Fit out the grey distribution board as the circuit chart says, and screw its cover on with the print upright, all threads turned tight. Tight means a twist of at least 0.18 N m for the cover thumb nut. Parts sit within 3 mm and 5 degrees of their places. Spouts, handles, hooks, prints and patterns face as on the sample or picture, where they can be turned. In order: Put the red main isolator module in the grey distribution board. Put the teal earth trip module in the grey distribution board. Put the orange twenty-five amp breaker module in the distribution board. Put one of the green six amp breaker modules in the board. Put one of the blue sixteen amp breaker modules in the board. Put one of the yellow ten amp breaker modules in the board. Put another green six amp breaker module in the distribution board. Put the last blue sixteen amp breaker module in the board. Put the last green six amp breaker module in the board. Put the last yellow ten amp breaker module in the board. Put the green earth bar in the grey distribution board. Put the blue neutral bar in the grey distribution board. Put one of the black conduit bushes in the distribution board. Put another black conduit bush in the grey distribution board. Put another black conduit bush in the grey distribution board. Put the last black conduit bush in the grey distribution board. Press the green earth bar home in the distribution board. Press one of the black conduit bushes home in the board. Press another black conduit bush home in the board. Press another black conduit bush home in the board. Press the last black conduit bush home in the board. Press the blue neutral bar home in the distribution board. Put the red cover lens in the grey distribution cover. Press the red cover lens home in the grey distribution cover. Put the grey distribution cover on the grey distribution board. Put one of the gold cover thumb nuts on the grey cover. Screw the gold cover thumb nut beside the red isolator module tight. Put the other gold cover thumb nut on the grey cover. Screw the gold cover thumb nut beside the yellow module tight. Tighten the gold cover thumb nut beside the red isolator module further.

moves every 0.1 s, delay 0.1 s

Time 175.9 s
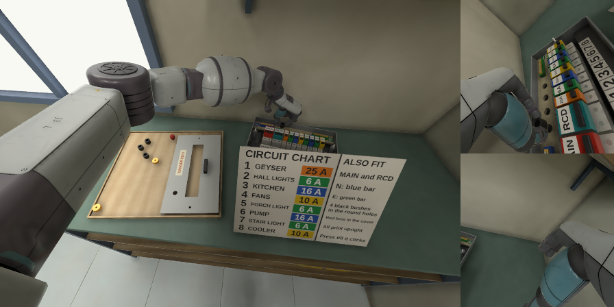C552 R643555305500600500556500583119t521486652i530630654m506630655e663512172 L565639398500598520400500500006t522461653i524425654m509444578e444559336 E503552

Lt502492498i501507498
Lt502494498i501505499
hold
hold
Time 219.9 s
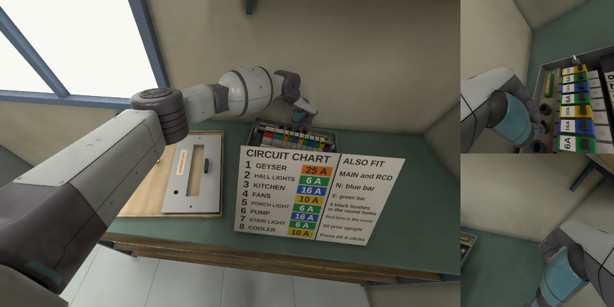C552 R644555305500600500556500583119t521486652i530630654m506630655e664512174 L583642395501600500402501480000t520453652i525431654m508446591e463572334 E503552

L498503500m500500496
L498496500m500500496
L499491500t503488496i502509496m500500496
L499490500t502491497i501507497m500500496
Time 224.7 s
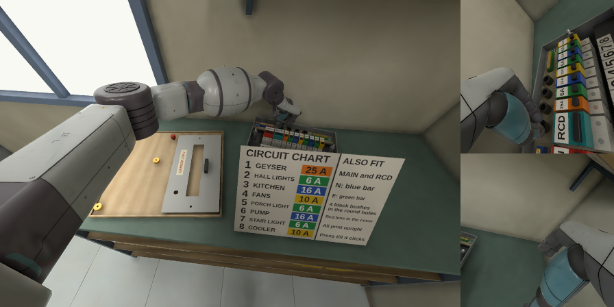C552 R644555305500600500556500583119t521486652i530630654m506630655e664512174 L566642399498598518402502479000t519454653i525431654m508446593e444569335 E503552

L498502501t503500500e498495502
L499496501t504500500i500498501
L497492501
L484491504t501500500
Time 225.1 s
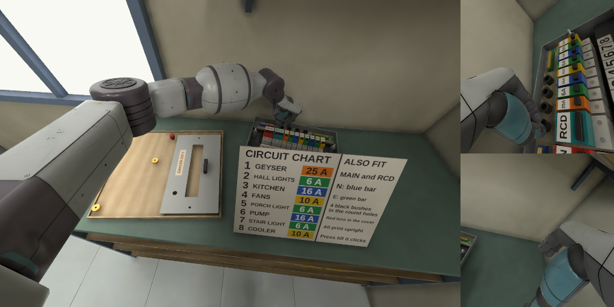C552 R643555305499600500556501583119t521486652i530630654m506630655e663512172 L564640398497599516402500480000t523454653i524430655m508446593e442566334 E503552

L470495509t499500500i500501500
L462500512t498500500e473499497
L464503512e476499497
L478505507
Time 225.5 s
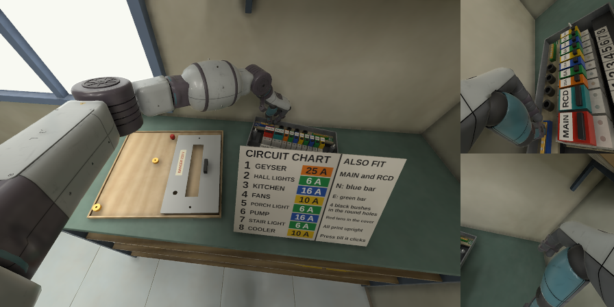C552 R643555305499600500556500583119t521486652i530630654m506630655e663512172 L552638402497599517402500479000t522454653i524430655m508446593e434566334 E503552

L494508502
L502510499
L502513500
L500520500
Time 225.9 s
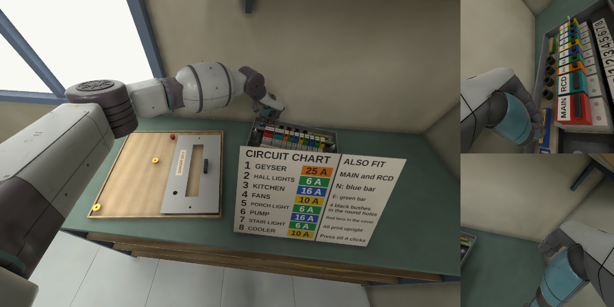C552 R643555305500600500556500583119t521486652i530630654m506630655e663512173 L549641404497599517402500479000t521455653i524431655m508446593e430567333 E503552

L500527500i500499500
L500528501t502498500
L500526502
L500516502t503498500
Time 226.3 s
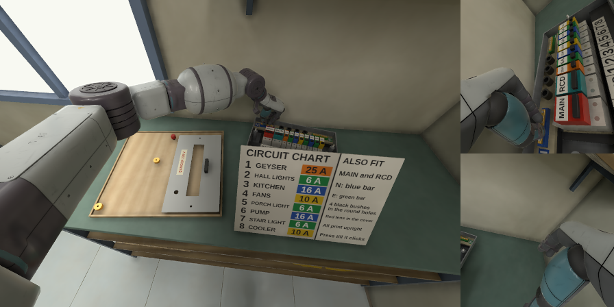C551 R644555305500600500556500583119t521486652i530630654m506630655e664512174 L549641405496598518402500479000t520455653i524430655m508446593e432568335 E503552

L499506502e497499500
L499499501t503498500
L500494501t503498500i500500499
L501493500t502498500
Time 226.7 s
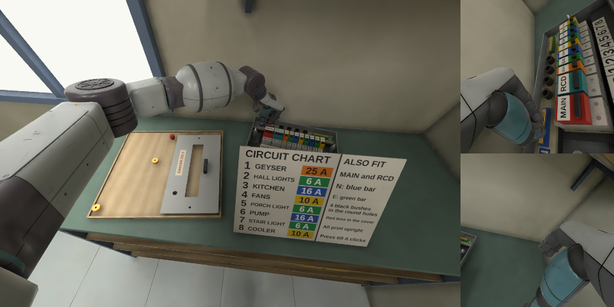C552 R643555305499600500556501583119t521486652i530630654m506630655e663512172 L548640403496599516402499479000t522454653i524430655m508446593e430566333 E503552

L500495499t499500500i500499500
Li500500501
Lt499501500
Lt500503500i500498500
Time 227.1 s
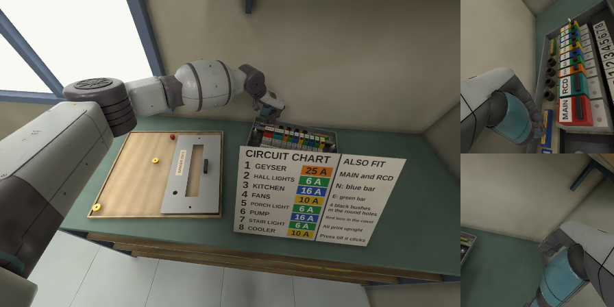C552 R643555305500600500556500583119t521486652i530630654m506630655e663512173 L548639404497599517402500479000t522453653i524429655m508446593e430566333 E503552

L500497500t499506500i499494500
L500493500t500509500i499491500
L496489499t500511500i499490500
L489490498499498500500t500511500i499490500
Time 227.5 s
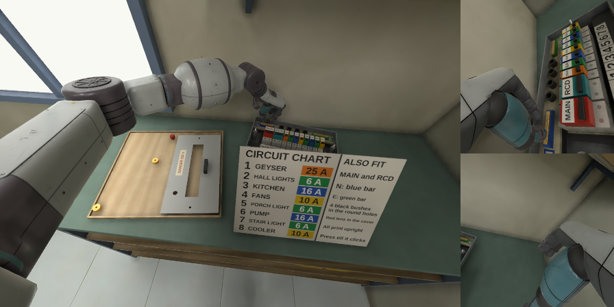C552 R643555305499600500556500583119t521486652i530630654m506630655e663512172 L548637403497599517402500480006t521461653i524423655m508445593e430565333 E503552

L474494498499494500500t500511500i498489500
L459499496498491500500t500510500i498490500e462494492
L445501494498489499500t500507500e450493488
L437500493497487498500e444494483
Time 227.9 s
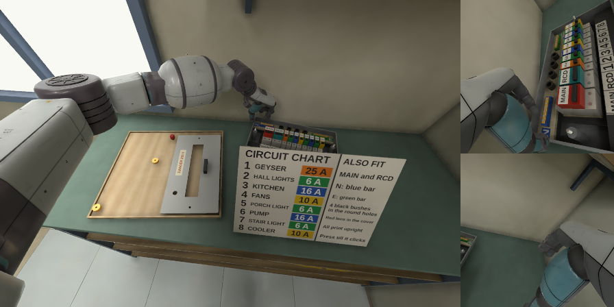C552 R643555305499600500556500583119t521486652i530630654m506630655e663512172 L535634402495599514405499470026t521474653i522410655m509445593e419563332 E503552

L432501492497485499500e443496478
L431500492497485499500e445496475
L432501491496486499500e447496472
L432501491496486498500e449496470
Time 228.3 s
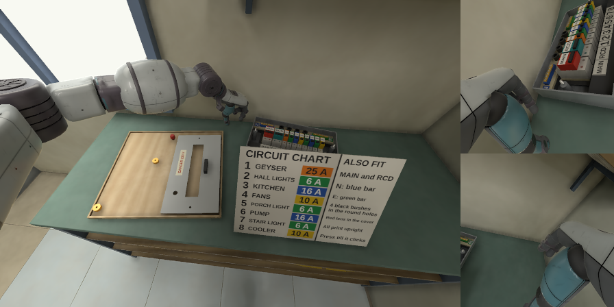C552 R643555305499600500556500583119t521486652i530630654m506630655e663512172 L506634399495599509414500450028t521476653i522408655m509445593e394560323 E503552

L431500493497485498500e452496468
L431501492497485499500e454496466
L431501492497485499500e457495464
L432502492497485498500e460495463
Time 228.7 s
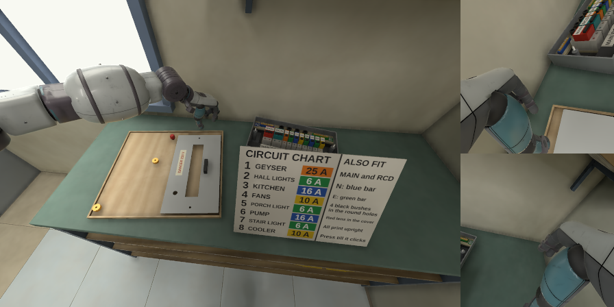C552 R643555305499600500556500583119t521486652i530630654m506630655e663512172 L476634396496600504427500432028t521476653i522408655m509445593e373558309 E503552

L433505492498486498500e464496463
L435512492498486498500e468499463
L444515494498488498500e476499470
L456516495499491499500
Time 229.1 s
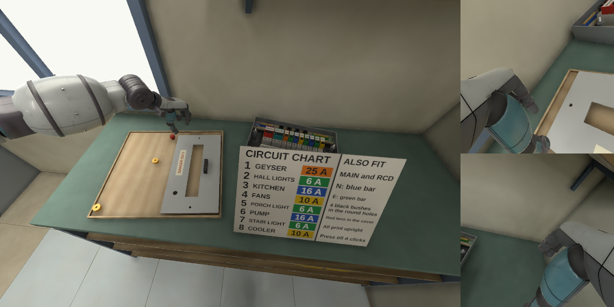C552 R643555305499600500556500583119t521486652i530630654m506630655e663512172 L447637393499600501443500418028t521476653i522408655m509445593e356557294 E503552

L473514497499494500500
L487508499
hold
L500501500500500500500
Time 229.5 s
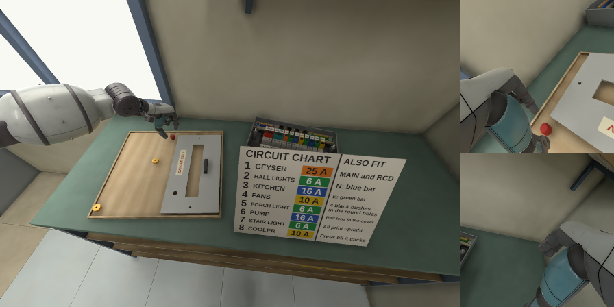C552 R643555305499600500556500583119t521486652i530630654m506630655e663512172 L436642392500600499449499414029t521476653i522408655m509445593e351558287 E503552

hold
hold
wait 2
L500505500t500495500i501506500
L500511500t500492500i501509500
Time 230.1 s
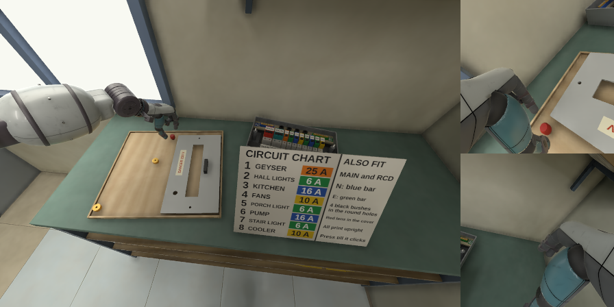C552 R643555305500600500556500583119t521486652i530630654m506630655e663512172 L437642392500600499449500414029t521476653i522408655m509445593e351558287 E503552

L500515500t500489500i501511500
L500515500t500489500i501511500
L500512500t500491500i501507500
L500508500t500497500i501505500
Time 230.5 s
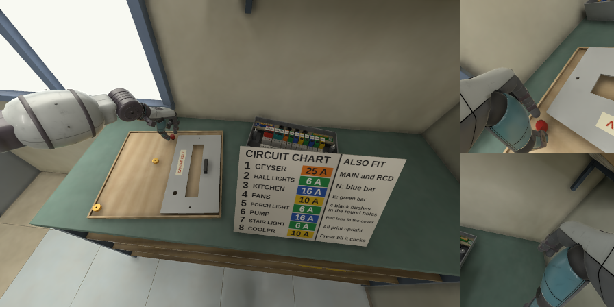C552 R643555305500600500556500583119t521486652i530630654m506630655e663512172 L437648392500600499449500414011t521465653i523420655m509445593e352560287 E503552

Lt500501500
Lt501495498i501508498m500500498
Lt501488496i502514495m500501496
L499501500t502484495i503517494
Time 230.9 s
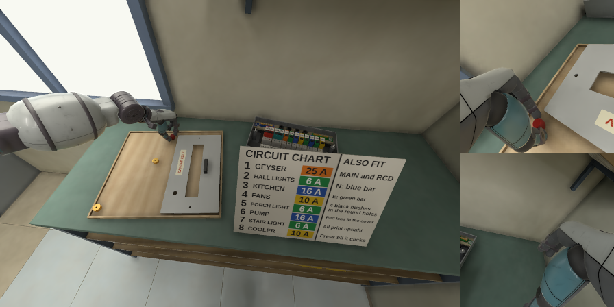C552 R643555305499600500556500583119t521486652i530630654m506630655e663512173 L437650392500600499449500414007t521462653i524424655m509445593e352561287 E503552

Lm500500496
Lt502484495i502515495m500500496
Lt502484496m500500496
Lm500500496
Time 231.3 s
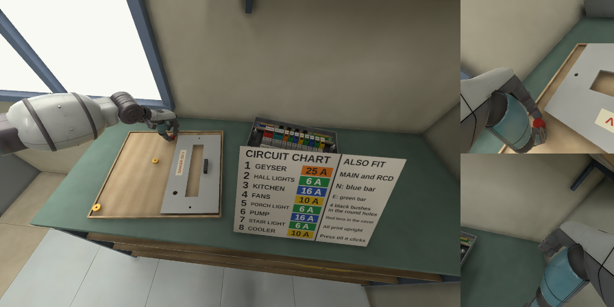C552 R643555305499600500556500583119t521486652i530630654m506630655e663512172 L436650392500600499449500414005t521461653i524425655m509446587e352561287 E503552

hold
L500500500m500500496
hold
Lm500500497
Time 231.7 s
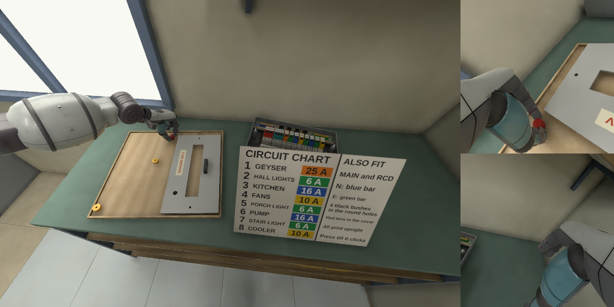C552 R643555305499600500556500583119t521486652i530630654m506630655e663512172 L436650392500600499449500414005t521462653i524425655m509446583e352561287 E503552

Lm500499498
hold
L500497499
L501492498
L502485491500503500500
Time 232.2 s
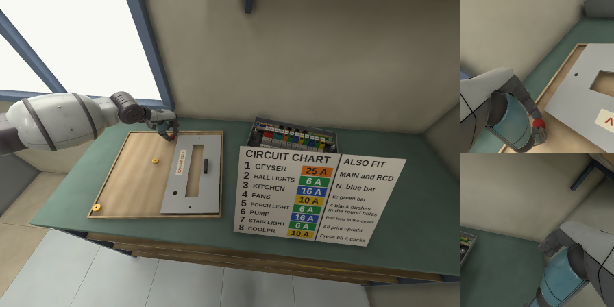C552 R643555305499600500556500583119t521486652i530630654m506630655e663512172 L436649391500600499449500414006t521462653i524425655m509445580e352561287 E503552

L505480479500507500500
L508482464500511500500e486487482
L511491450499516500500e484489477
L514497440499519500500e484490475
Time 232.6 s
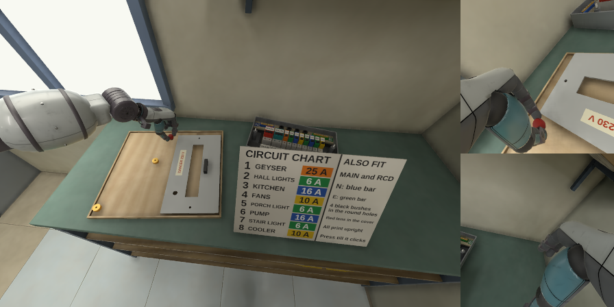C552 R643555305499600500556500583119t521486652i530630654m506630655e663512172 L438642383500600500441500419006t521462653i524425655m509445580e347557282 E503552

L515500436499520500500
L516501435499521499500
L516502434499521499500
L516501434499521500500
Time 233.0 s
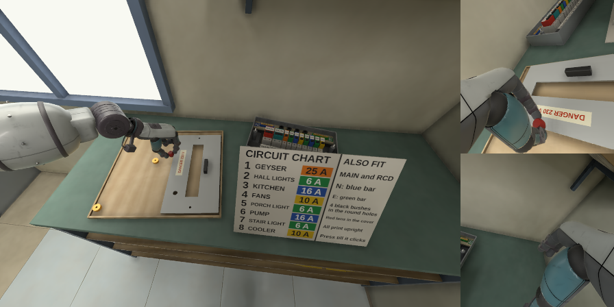C552 R643555305499600500556500583119t521486652i530630654m506630655e663512172 L444641356500600501420500440006t521462653i524425655m509445580e341554271 E503552

L515501435498521500500
L513501443498519499500e493495484
L511502454498515499500e496495490
L508503469499510500500
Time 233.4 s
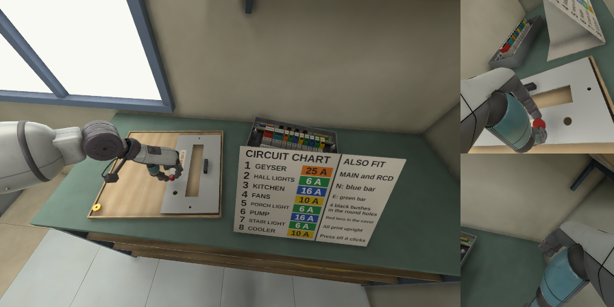C552 R643555305499600500556500583119t521486652i530630654m506630655e663512173 L450641329500600501406500466006t521462653i524425655m509445580e336552261 E503552

L505505483499505500500
L502506493498502500500
L500505498
hold
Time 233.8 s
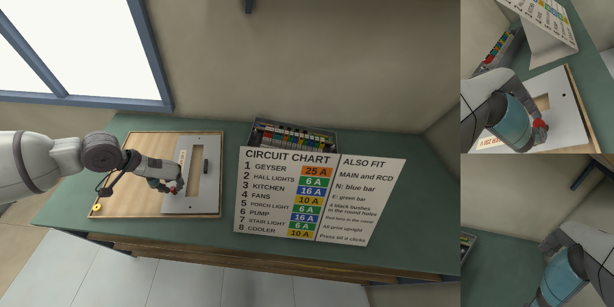C552 R643556305499600500556500583119t521486652i530630654m506630655e663512173 L452643320500600500403500475006t521462653i524425655m509445580e336552260 E503552

L500501500
hold
hold
hold
L501502501
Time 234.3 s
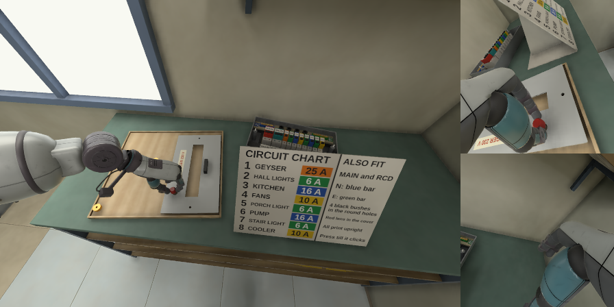C552 R643556305500600500556500583119t521486652i530630654m506630655e663512173 L452644320500600499403499475006t521462653i524425655m509445580e336553260 E503552

L501505501500501499500
L500507501t503484495m500499499
L500507500500500500500
L501505500
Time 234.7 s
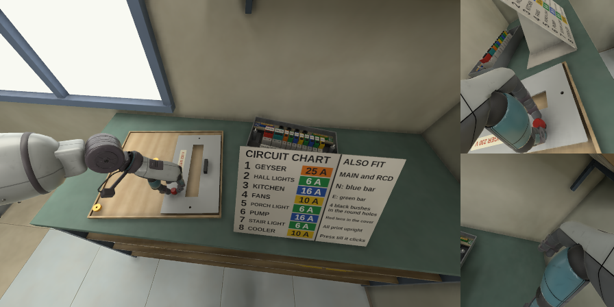C552 R643556305499600500556500583119t521486652i530630654m506630655e663512173 L452646320500600499403500476006t521461653i524425655m509444579e336553261 E503552

L500504500
hold
hold
Lt502488497i502511497
Lt501496499i501504499
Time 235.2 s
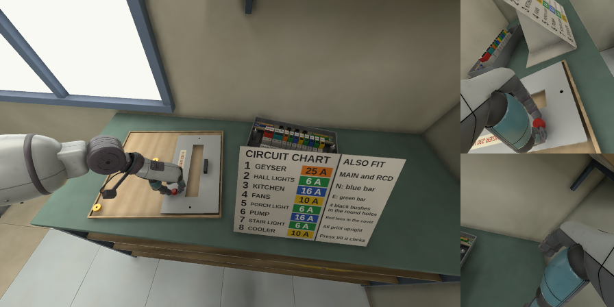C552 R643556305499600500556500583119t521486652i530630654m506630655e663512173 L452647320500600499403500475006t522461653i524425655m509444579e336554261 E503552

Lt500501500i500499500
hold
Lt500501500
Li499499500
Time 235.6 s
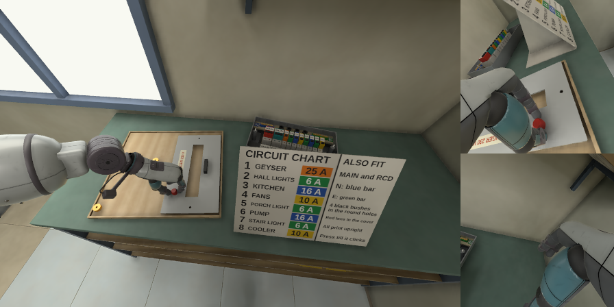C552 R643556305499600500556500583119t521486652i530630654m506630655e663512173 L452647320500600499403500475009t521463653i524424655m509444579e336554261 E503552

Lt500503500i499497500
Lt500505500i499492500m500502503
Li499491500m500501504
Lt500502500i499492500m500501509
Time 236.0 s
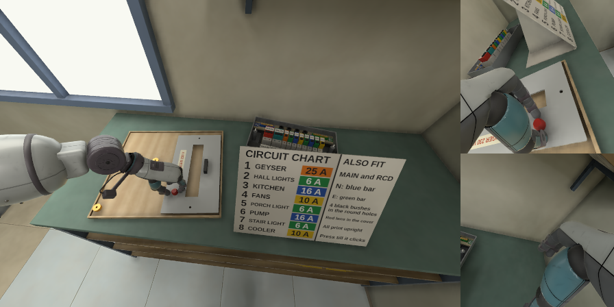C552 R643556305499600500556500583119t521486652i530630654m506630655e663512173 L452647320500600499403500475014t521467653i523419655m509445580e336554261 E503552

Lt500499500m500499506
Lm500500504
L500499500m500500503
L500494500m500500503
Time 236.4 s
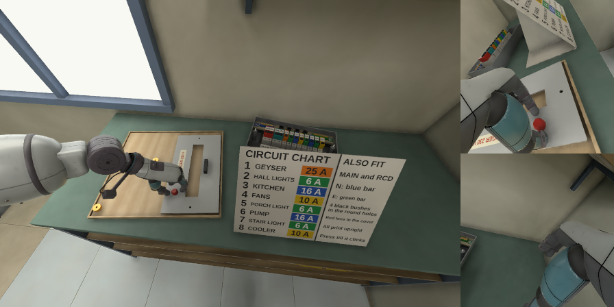C552 R643556305499600500556500583119t521486652i530630654m506630655e663512173 L452647320500600499403500475017t521467653i522414655m509445588e336554261 E503552

L500489500i500502500m500500503
L500487500i500503500m500500503
L500487500i500503500
L500489500m500500502
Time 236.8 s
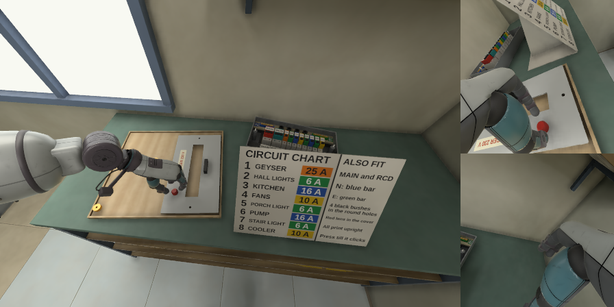C552 R643556305499600500556500583119t521486652i530630654m506630655e663512173 L452642320500600499403500476016t521467653i523415655m509446591e336553260 E503552

L500492500i500501500
L500496500
hold
hold
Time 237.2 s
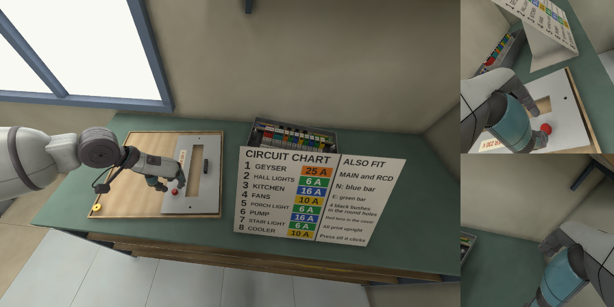C552 R643556305499600500556500583119t521486652i530630654m506630655e663512173 L452640320500600499403500475015t521467653i523416655m509446593e335552259 E503552

L500499500501500500500t500498500i500503500
L500498500502501501500t500496500i500504500
L500499499505502501500i501505500
L501500498508502502500t500496500i501505500
L500503498510502502500t500497500i501505500
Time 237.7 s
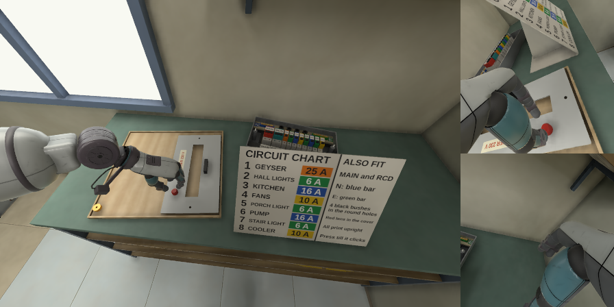C552 R643556305499600500556500583119t521486652i530630654m506630655e663512172 L452639320499600503403500477010t521464653i523420655m509446593e335552258 E503552

L500505498509502502500t500497500i500504500
L500505499506502502500t500497500i500504500
L500503499504501501500t500496500i500504500
Lt500496500i501504500
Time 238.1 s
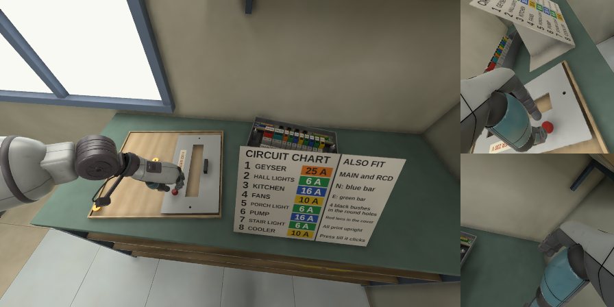C552 R643555305499600500556500583119t521486652i530630654m506630655e663512173 L452641320497599515402500480004t522460653i524426655m509446593e334552257 E503552

Lt500496500
Lt499496500i500502500
Lt500497499i500504499m500500499
Lt499500500i500501500m499500500
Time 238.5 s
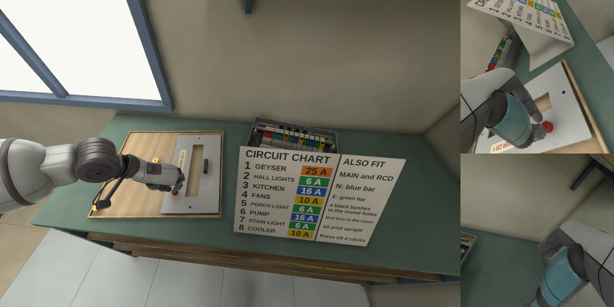C552 R643555305500600500556500583119t521486652i530630654m506630655e663512173 L452641320497599517402500480000t522455653i525430655m509446593e334552256 E503552

L500503500t500499500i500502500
L499506500t501493498i501507498m500500498
L499510500t500501500i500499500m501500500
L500513500t500501501m500500501
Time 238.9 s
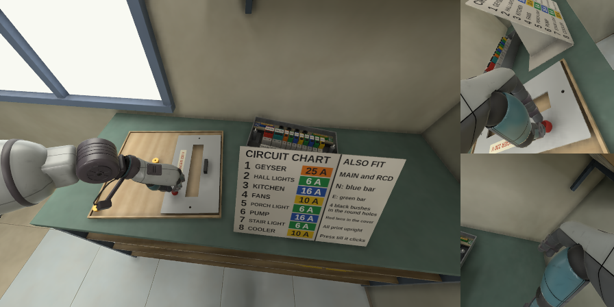C552 R643556305499600500556500583119t521486652i530630654m506630655e663512173 L452642320497599517402500480000t522452652i525434654m508446592e334552256 E503552

L500517500t500502501
L499522500499500501500
L498523499t501495498i500501500m500500498
L496521499m500500496
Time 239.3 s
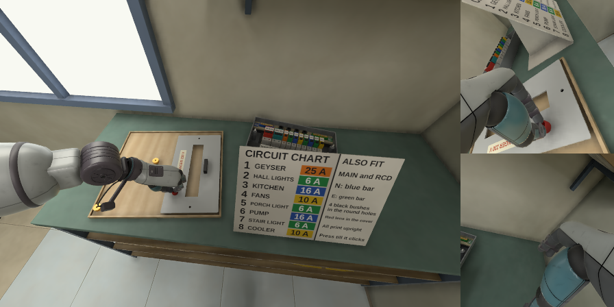C552 R643556305499600500556500583119t521486652i530630654m506630655e663512174 L452645321498598518402501480000t521456654i525436653m508446593e334554258 E503552

L496511499
L496500499m500500496e499496500
L497490499
L498483499
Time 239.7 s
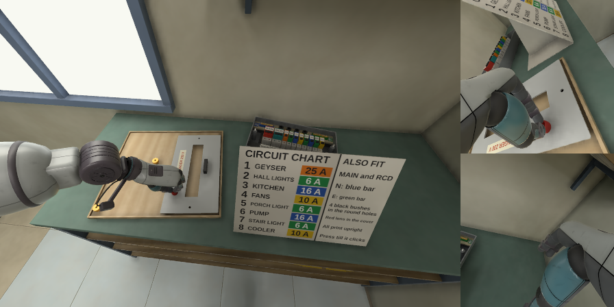C552 R643556305499600500556501583119t521486652i530630654m506630655e663512173 L452644320497599516402500480000t522453652i525435653m508445589e334553257 E503552

L500486499t500496499
L501494500t500495499i500503499m500500499
Lt501495499i501504499m501500498
Lt500502501i499495501m500500506
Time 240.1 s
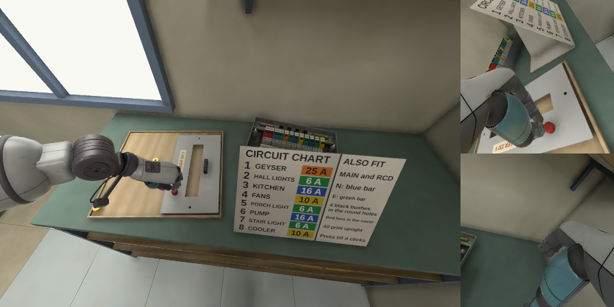C552 R643555305500600500556500583119t521486652i530630654m506630655e663512173 L452639320496599516402500480000t521451652i525435654m508445587e334551256 E503552

hold
Li499496501
Lt500503501i500496502m500500503
Lt499515503i499482503m500499512
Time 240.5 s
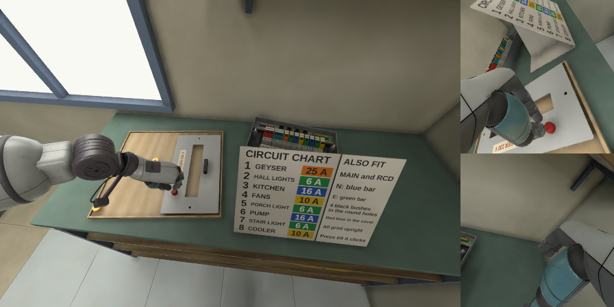C552 R643555305500600500556500583119t521486652i530630654m506630655e663512172 L452639320496599516402500480000t521453653i524430655m508446592e334551256 E503552

L500500500t499533504i502464503m498484541
Lt500548500i503456500m497447556
Lt501541496i505470498m498431543
Lt501528495i504477495m500444517
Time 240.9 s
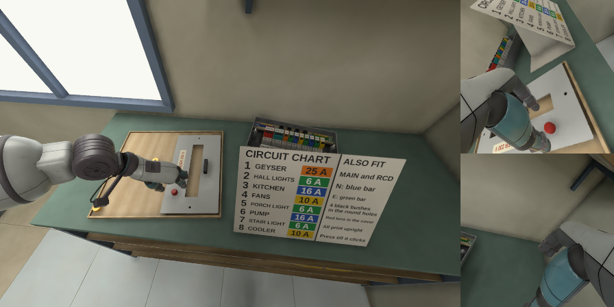C552 R643555305499600500556500583119t521486652i530630654m506630655e663512172 L452639320496599516402500480055t520486657i526393658m506427638e334551256 E503552

Lm501475502
Lm500491499
hold
hold
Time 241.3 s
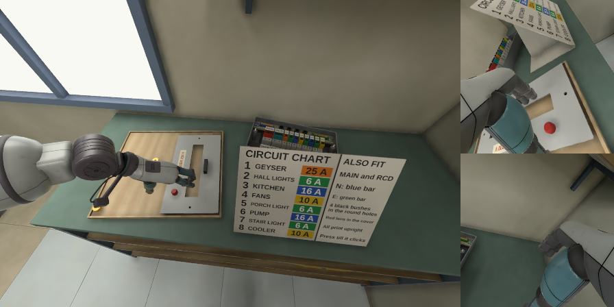C552 R643555305500600500556500583119t521486652i530630654m506630655e663512173 L452639320496599516402500480119t521513652i529372654m506372655e334551256 E503552

Lm500499500
Le500496502
Le500491504
hold
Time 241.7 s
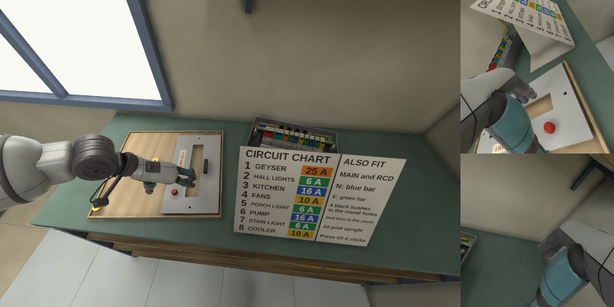C552 R643555305500600500556500583119t521486652i530630654m506630655e663512173 L452639320496599516402500480119t521514652i529372654m506370654e334550256 E503552

Le501493504
Le501489506
hold
Le501493504
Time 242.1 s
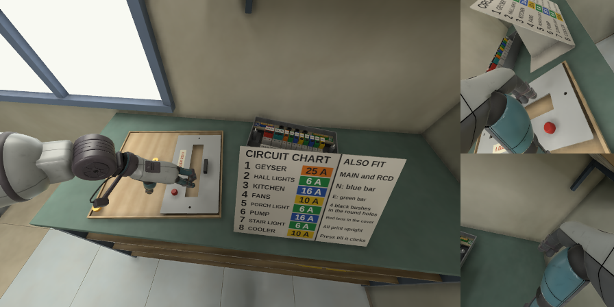C552 R643555305500600500556500583119t521486652i530630654m506630655e663512172 L452639320496599516402500480119t521514652i529372654m506370654e334546258 E503552

Le501490505
Le501489505
Le501490505
Le501488506
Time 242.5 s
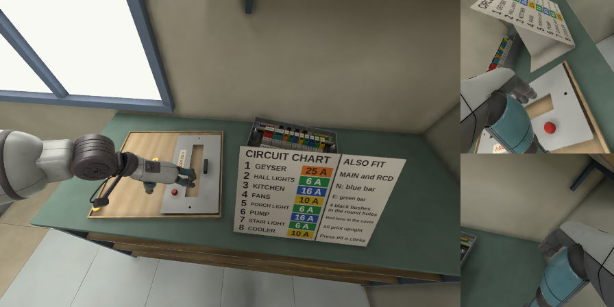C552 R643555305500600500556500583119t521486652i530630654m506630655e663512173 L452639320496599516402500480119t521514652i529372654m506370654e335543260 E503552

Le502489506
Le502488506
Le502489506
Le503489507
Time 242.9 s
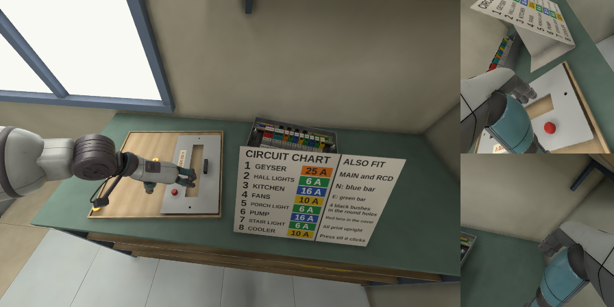C552 R643555305500600500556500583119t521486652i530630654m506630655e663512173 L452639320496599516402500480119t521514652i529372654m506370654e336538262 E503552

Le503487507
L499500500e503485507
Le505484509
Le505486509
